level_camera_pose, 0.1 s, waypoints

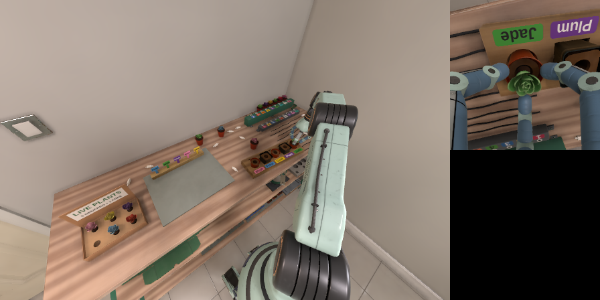R 420 602 657, -14 99 0, -98 -14 11, 42, tips 0 -29 146, 25 14 146, -25 14 146. Base. Head -33 46. Camera 1535, 0 72 69, 100 0 0
R605651414486599500402486511042t500500500i500500500m500500500 B500500500 E500500

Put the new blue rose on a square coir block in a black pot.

R605650414486599500402486511043t500499501i501501500m499501500 E504500
